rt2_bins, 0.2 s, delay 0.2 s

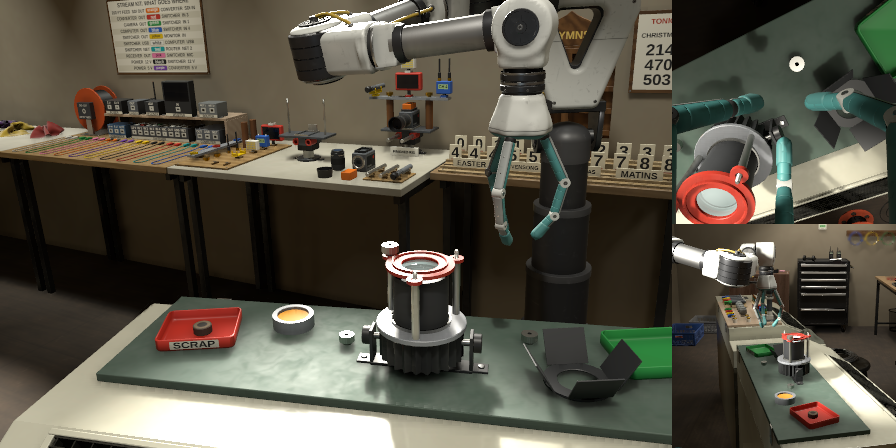R 485 -183 1044, 0 0 -100, 89 46 0, 42, tips 0 -27 199, 24 14 199, -24 14 199. Base. Camera 1385 -335 1364, -94 -12 -32, -11 99 -5

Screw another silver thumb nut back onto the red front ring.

0 128 130 101 128 128 203 194 128 128 128 128 128 128 128 128 128 128 128 128
